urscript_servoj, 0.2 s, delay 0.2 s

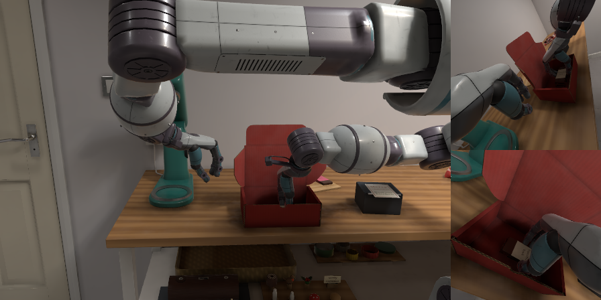R joints 61 -11 -95 98 17 -107 100, 388 360 45, 0 -1 -100, 100 -1 0, 43, tips 21 23 153, 30 87 155, 6 87 155. L joints 80 105 -101 100 157 -48 -99, 400 601 151, 20 -24 -95, -60 74 -31, 15, tips 21 -40 154, 30 -76 154, 6 -76 154. Torso joints 562. Base. Camera -644 579 506, 97 -2 -26, -3 -100 -1
servoj([1.0658, -0.1872, -1.6505, 1.7036, 0.3014, -1.8660, 1.7418]) # right
rq_move(162) # right
set_thumb([0.021, 0.023, 0.153]) # right
set_index([0.030, 0.087, 0.155]) # right
set_middle([0.006, 0.087, 0.155]) # right
servoj([1.3984, 1.8338, -1.7550, 1.7489, 2.7458, -0.8310, -1.7256]) # left
rq_move(223) # left
set_thumb([0.021, -0.040, 0.154]) # left
set_index([0.030, -0.076, 0.154]) # left
set_middle([0.006, -0.076, 0.154]) # left
set_torso([0.562])
set_base([0.000, 0.000, 0.0000])

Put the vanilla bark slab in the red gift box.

servoj([1.0654, -0.1865, -1.6525, 1.7043, 0.2998, -1.8644, 1.7438]) # right
rq_move(146) # right
set_thumb([0.021, 0.018, 0.153]) # right
set_index([0.030, 0.093, 0.154]) # right
set_middle([0.006, 0.094, 0.155]) # right
rq_move(221) # left
set_thumb([0.022, -0.039, 0.153]) # left
set_index([0.030, -0.076, 0.155]) # left
set_base([0.000, 0.000, -0.0004])
